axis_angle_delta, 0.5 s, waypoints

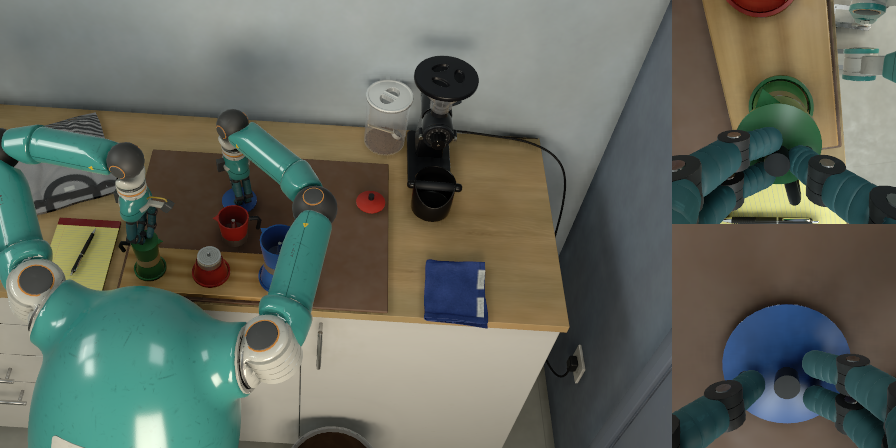R 591 7 41, 1 0 -100, -79 -61 -1, 22, tips 0 -20 146, 12 19 146, -12 19 146. L 329 132 151, -1 0 -100, -100 0 1, 4, tips 0 10 145, 12 -9 147, -12 -12 146. Base. Camera -628 -481 1551, 61 12 -78, 24 -97 4

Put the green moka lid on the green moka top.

right rotation: 0.00 0.00 -1.00 1.0; gripper: 0.5; thumb: 0.0 1.0 0.0; index: 0.0 -0.7 0.0; middle: 0.0 -0.7 0.0
left position: 0.0 0.0 0.0; rotation: 0.41 -0.17 -0.89 1.1; gripper: 1.4; thumb: 0.0 0.5 0.0; index: 0.0 -0.6 0.0; middle: 0.0 -0.6 0.0
base: 0.0 0.0 0.0
